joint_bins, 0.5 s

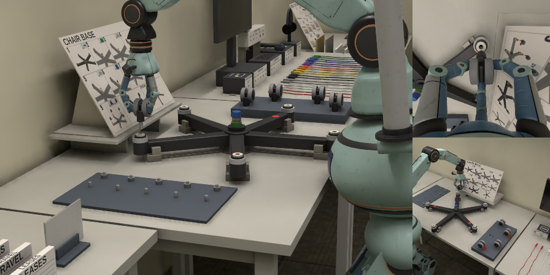R joints 5 44 73 2 56 23, 598 -46 144, 0 2 -100, 87 -49 -1, 36, tips 0 -27 146, 24 14 146, -20 13 145. Torso joints 285. Base. Camera -199 1598 582, 34 -90 -28, -94 -34 -2

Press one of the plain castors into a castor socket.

126 131 128 131 126 133 39 128 128 128 128 128 128 127 128 128 128 128 128 128
